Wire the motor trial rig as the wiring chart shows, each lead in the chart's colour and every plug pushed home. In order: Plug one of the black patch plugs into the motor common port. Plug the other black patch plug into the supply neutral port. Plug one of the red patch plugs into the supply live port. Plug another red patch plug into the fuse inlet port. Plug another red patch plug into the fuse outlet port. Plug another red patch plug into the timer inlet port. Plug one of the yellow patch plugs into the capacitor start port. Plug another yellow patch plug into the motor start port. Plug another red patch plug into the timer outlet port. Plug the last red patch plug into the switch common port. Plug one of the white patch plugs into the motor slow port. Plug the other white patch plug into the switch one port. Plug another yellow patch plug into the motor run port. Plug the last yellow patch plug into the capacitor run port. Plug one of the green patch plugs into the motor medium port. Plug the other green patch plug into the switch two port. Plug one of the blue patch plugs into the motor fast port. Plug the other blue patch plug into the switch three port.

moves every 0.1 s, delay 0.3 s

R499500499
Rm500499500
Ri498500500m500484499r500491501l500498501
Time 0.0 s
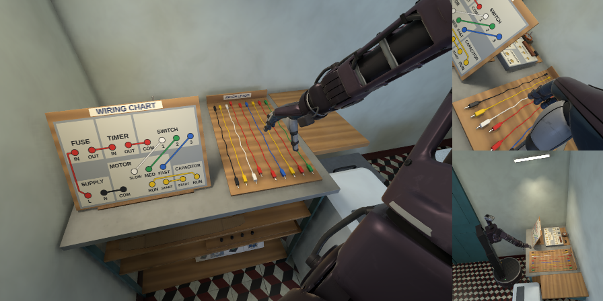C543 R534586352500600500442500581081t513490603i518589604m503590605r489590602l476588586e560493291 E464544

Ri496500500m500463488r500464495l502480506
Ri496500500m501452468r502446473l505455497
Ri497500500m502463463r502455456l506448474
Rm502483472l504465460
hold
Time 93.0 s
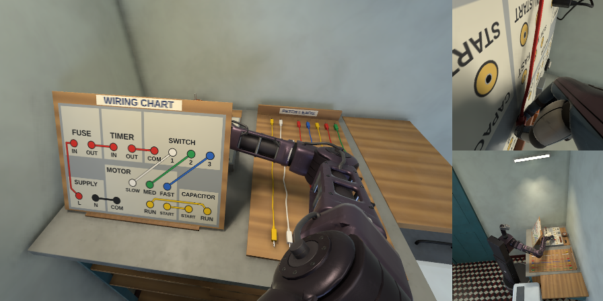C542 R485609395527557578406500533001t512530604i513549605m505537557r492533551l482533546e555583325 E455542

R517479507m501500498r500501498l500500498
R524476502500499503500
R529475496499497506500
R530476492496495510500
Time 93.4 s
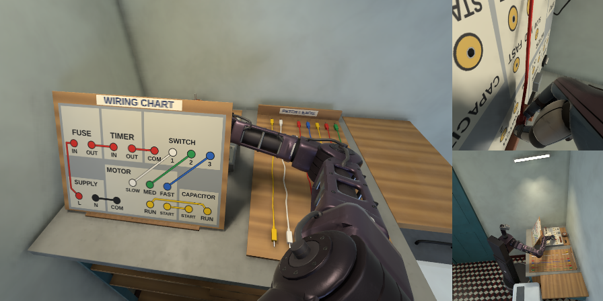C542 R489604398527557578406500533001t513530604i513549605m506537555r492533549l482534544e558579325 E455542

R528478490494494513500m500501499r500501499l500501500
R524480489493493515500
R520481489491493516500
R518484489489494515500
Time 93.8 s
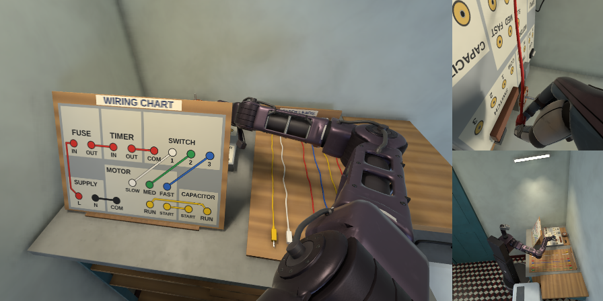C542 R500595396515563576405489528001t513530604i513549605m506537554r492534548l482534543e571560320 E455542

R516486490488495514500
R514487490487496514500r499501499
R511489491487497513500
R507490492486498512500
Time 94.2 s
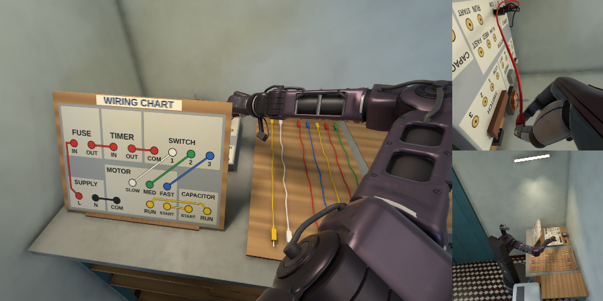C542 R507588392495574568407472523001t513530604i513549605m506538553r492535548l482535543e576539314 E455542

R504492494485499511500
R502494495485501511500
R501496496485502510500
R500499498484503509500
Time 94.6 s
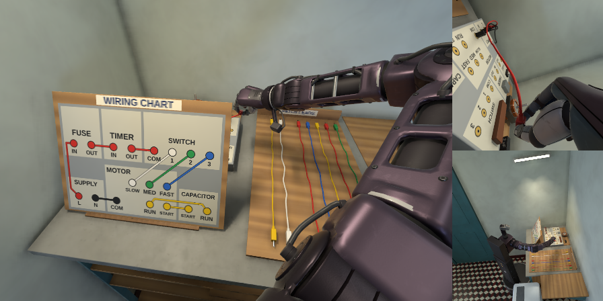C542 R510585388479583552412461527001t513530604i513549605m506538553r491536547l481535543e572524312 E455542

R498500500484505508500
R498503501484506507500
R498504502484508507500
R499506503485509506500
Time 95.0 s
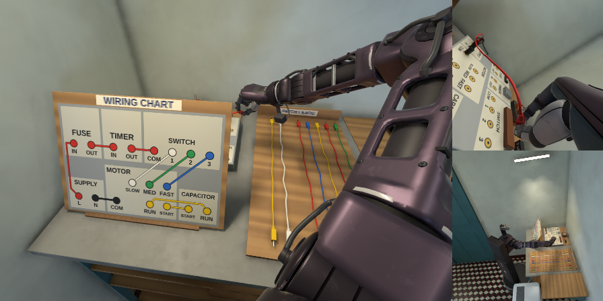C542 R510584387470589534419457540001t513530604i513549605m506538553r491536547l481535543e565518314 E455542

R499507504486510505500
R500506503489508504500
R500503502494504502500
hold
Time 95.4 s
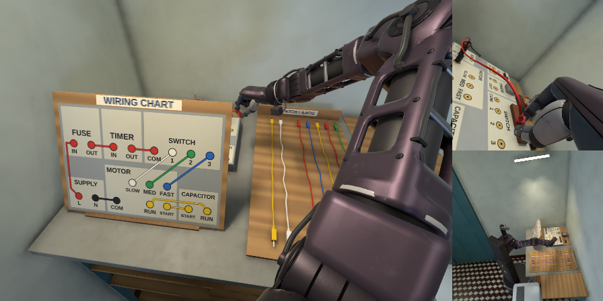C542 R510587388465592518428461558001t513530604i513549605m506538553r491536547l481535543e559517317 E455542

hold
hold
hold
hold
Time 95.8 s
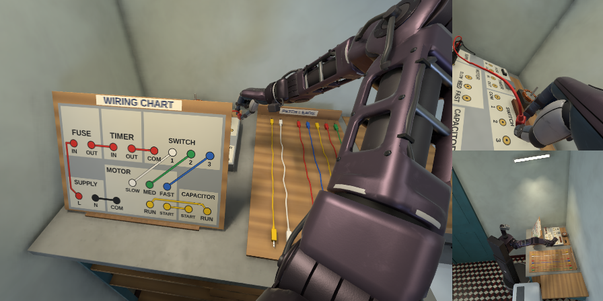C542 R510588388464592514431463562001t513530604i513549605m506538553r491536547l481535543e557517318 E455542

R499497499
R499491499e500492501
R499482499e500483501
R499475498e500477500
R500472498e498474499
R500474499e498476500
